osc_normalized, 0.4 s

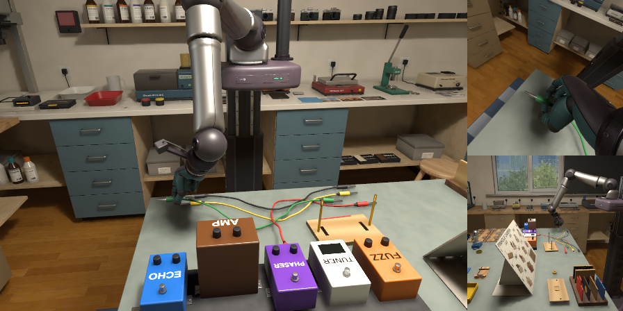R 424 -258 47, 16 -34 -93, -98 -17 -10, 1, tips 18 35 106, 19 57 108, 6 45 63, -10 42 56, -22 42 51. Base. Camera 1133 -158 499, -91 8 -41, 10 100 -1

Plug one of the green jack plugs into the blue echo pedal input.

[0.144, 0.023, 0.056, -0.095, -0.199, 0.371, 1.00, 0.000, 0.000, 0.000, 0.000, 0.000, 0.000, 0.000, 0.000, 0.000, 0.000, 0.000, 0.000, 0.000, 0.000, 0.000, 0.000, 0.000, 0.000]
